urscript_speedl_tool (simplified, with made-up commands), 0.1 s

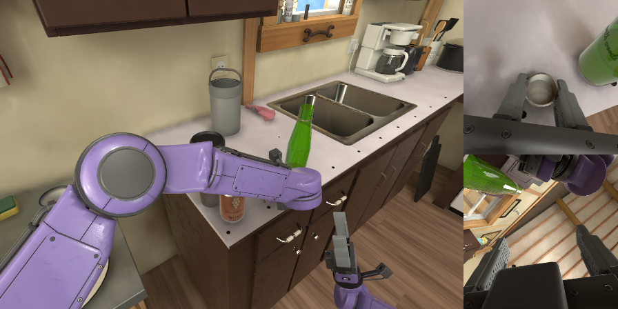R 266 489 355, -25 -89 38, -40 -27 -88, 94. L 116 490 476, -11 74 66, 99 0 17, 38. Camera 1423, 0 60 80, 100 0 0

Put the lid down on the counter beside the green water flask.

right: speedl(in_tool([0.000, 0.000, 0.000, 0.00, 0.00, 0.00]), a=5)
right: rq_move(0)
left: speedl(in_tool([0.000, 0.000, 0.000, 0.00, 0.00, 0.00]), a=5)
left: rq_move(178)
